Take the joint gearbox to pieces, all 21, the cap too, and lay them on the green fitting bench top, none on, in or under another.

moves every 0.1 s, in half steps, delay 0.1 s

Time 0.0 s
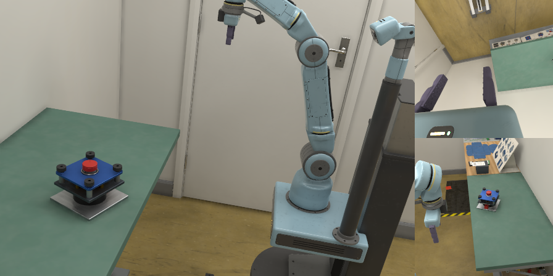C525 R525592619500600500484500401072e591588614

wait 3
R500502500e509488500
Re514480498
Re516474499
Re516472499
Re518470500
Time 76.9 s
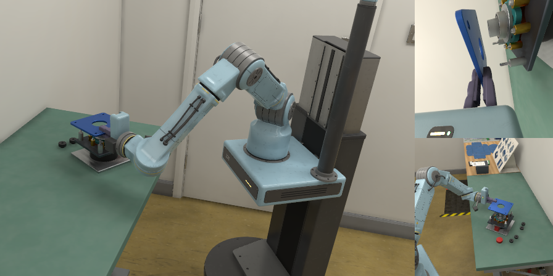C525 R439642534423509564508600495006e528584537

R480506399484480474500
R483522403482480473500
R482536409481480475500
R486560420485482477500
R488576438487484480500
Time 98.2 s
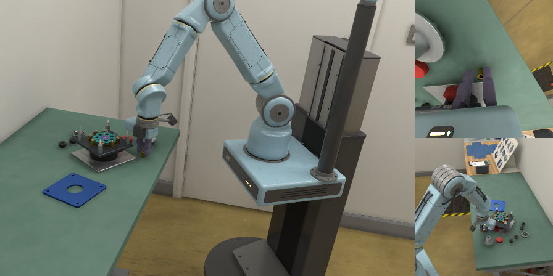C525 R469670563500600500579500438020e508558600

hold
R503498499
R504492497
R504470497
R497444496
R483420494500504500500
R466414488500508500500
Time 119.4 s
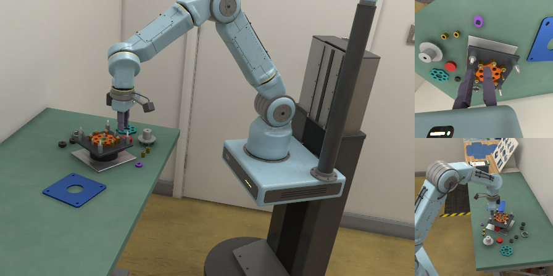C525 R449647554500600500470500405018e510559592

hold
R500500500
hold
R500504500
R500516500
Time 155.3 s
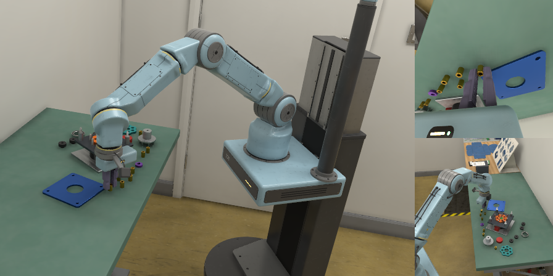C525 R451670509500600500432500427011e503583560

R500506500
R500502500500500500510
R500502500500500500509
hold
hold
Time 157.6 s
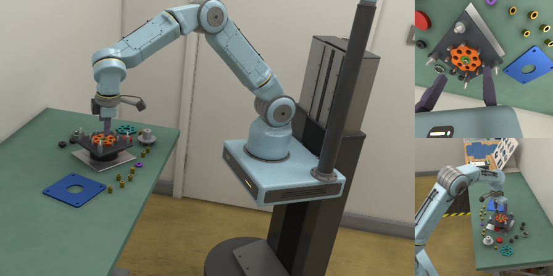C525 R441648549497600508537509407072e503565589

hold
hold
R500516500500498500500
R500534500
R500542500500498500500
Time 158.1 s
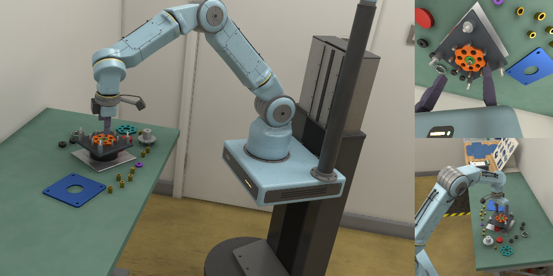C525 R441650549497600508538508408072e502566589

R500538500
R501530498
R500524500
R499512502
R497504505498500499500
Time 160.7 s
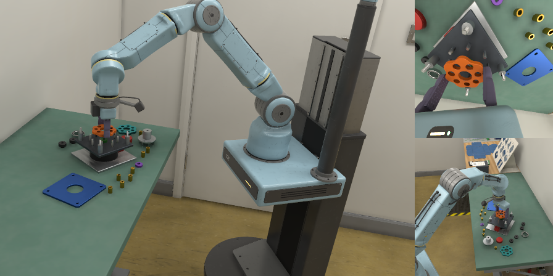C525 R441651549500600500539500408068e502566593

R485462548
R477474575
R471492592501500498500
R467508600e487504554
R469520596
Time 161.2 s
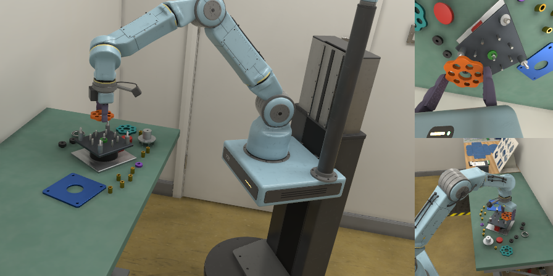C525 R435645567500600500539500408068e502564604

R471532592
R472542589
R473552583
R477564571
R483576554
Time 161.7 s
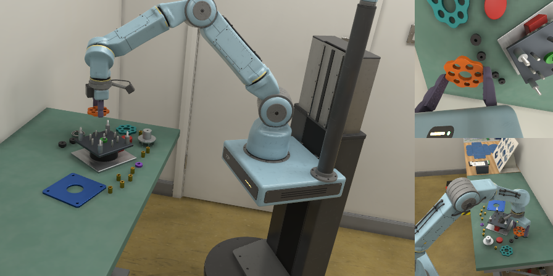C525 R427656591500600500539500408068e495570615

R490574535
R495558515
R498538504
R500524500
hold
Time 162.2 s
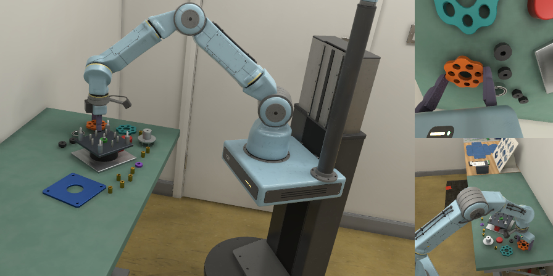C525 R425672597500600500539500408068e490576617

R500502500
R500500500500500500510
hold
hold
hold
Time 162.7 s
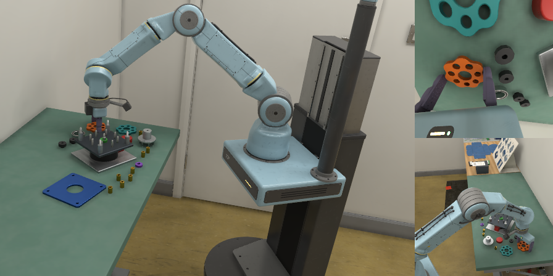C525 R425673597500600500539500408072e490576617

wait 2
R501498498
R502492496
R501468494
R503442490
R509424473
R514418453500500500460
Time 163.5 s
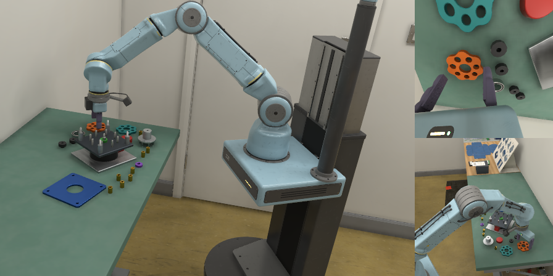C525 R426664596500600500539500408072e494571615

R520428432500500500460
R526444419500500500460e525476468
R529458408
R529470403
R529484399
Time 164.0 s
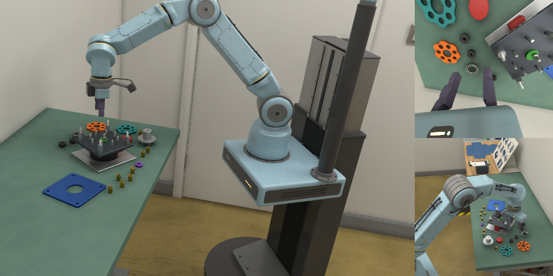C525 R432647575500600500539500408032e501564605

R529494403
R526506424
R519516443
R508514470
R503504490
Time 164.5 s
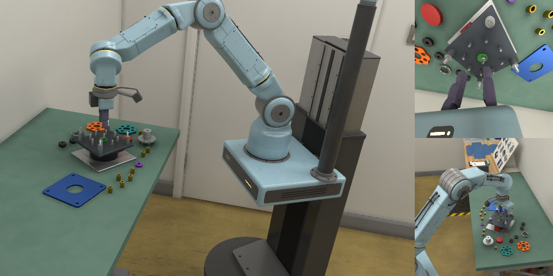C525 R439648554500600500539501408032e502565595

hold
hold
R499518502
R499536502
R499544502
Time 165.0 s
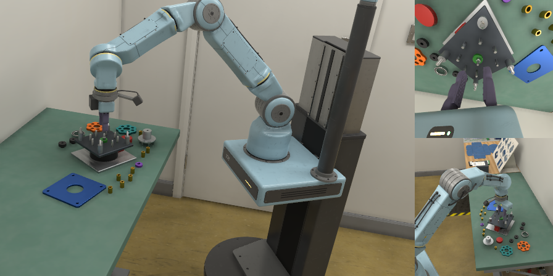C525 R439651554500600500539500408032e500566595

R500540500
R502530501
R500522500
R499510502
R498504504
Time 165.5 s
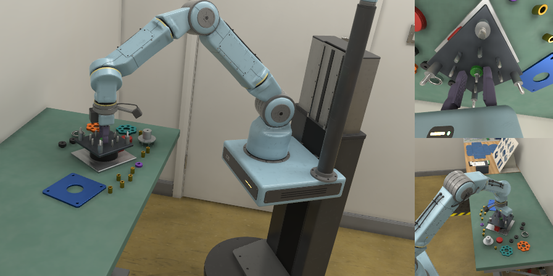C525 R439659554500600500539500408032e498569594

hold
hold
R499500502500500500486
hold
hold
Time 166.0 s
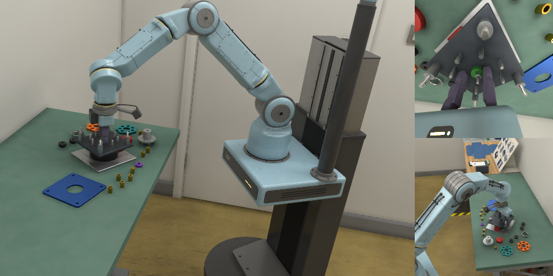C525 R439659555500600500539500408029e498569595

R500500500
hold
hold
R500498500500500500495
R500484500
R500470500
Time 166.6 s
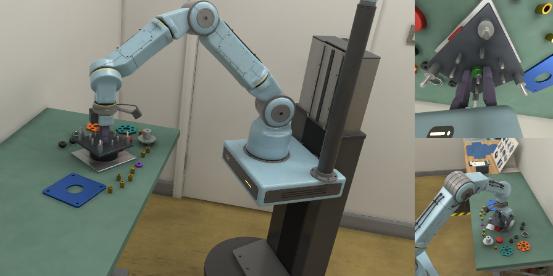C525 R439658555500600500539500408021e499568595

R500462500
R500464500
R500478500
hold
hold
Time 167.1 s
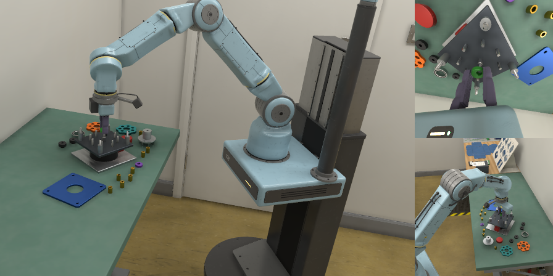C525 R439651555500600500539500408021e501566595

hold
R511490477
R522482451
R532484424
R536496413e506506461
R541506407
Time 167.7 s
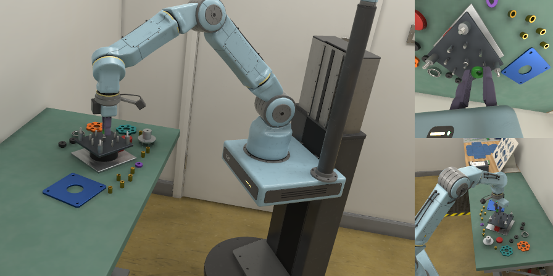C525 R444648543500600500539500408021e503566588

R542510405
R541516407
R540526408
R537538411
R536548417
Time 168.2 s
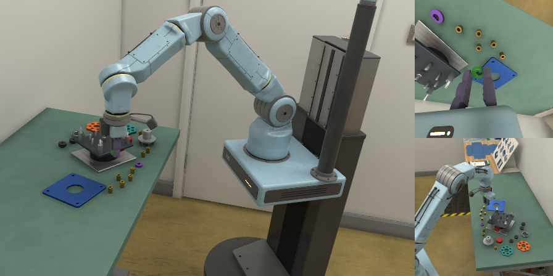C525 R455653518500600500539500408021e504572573

R528562433
R522572451
R511564472
R505548489
R501530498
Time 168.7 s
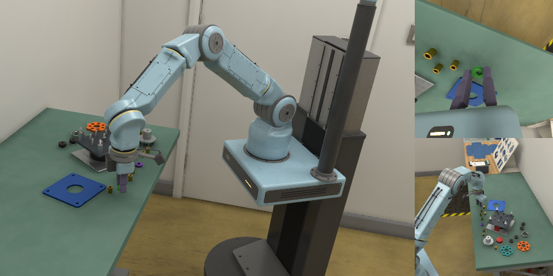C525 R461669504500600500539500408021e502581563

R500516500
hold
R500500500500500500510
R500500500500500500509
hold
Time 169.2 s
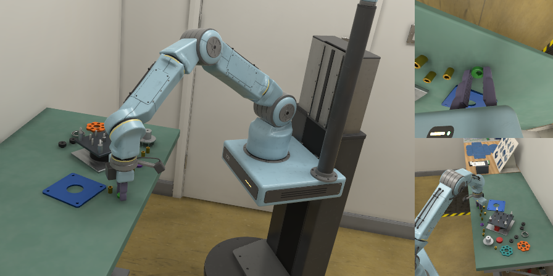C525 R461672504500600500539500408027e502582562

hold
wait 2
R502498496
R503494495
R504470497
R503444504
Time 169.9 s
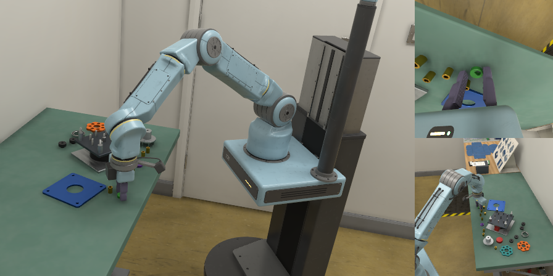C525 R461671503500600500539500408030e503581563

R510420512
R521412521500500500540
R531410533500500500540e534438545
R536418540500500500540
R534442539501500498533
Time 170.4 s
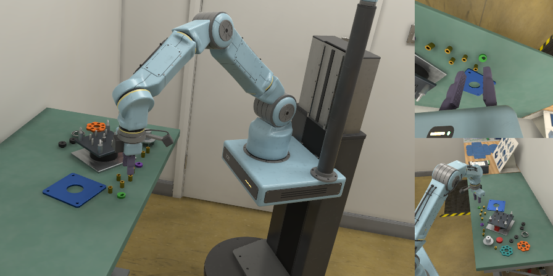C525 R467649509499600500539500408045e511566572

R532466531
R517484519
hold
hold
R500500500
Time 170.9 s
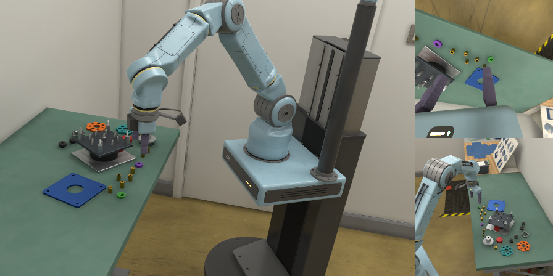C525 R472643514500600500539500408072e515561576

hold
hold
R500500500
hold
hold
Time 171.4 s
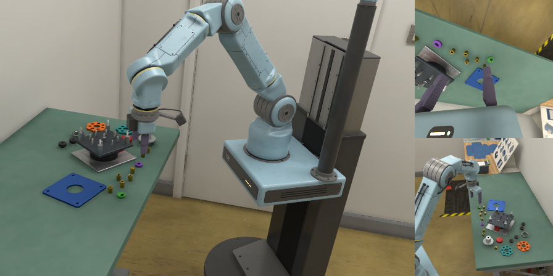C525 R472642514500600500539500408072e515561576

hold
hold
hold
hold
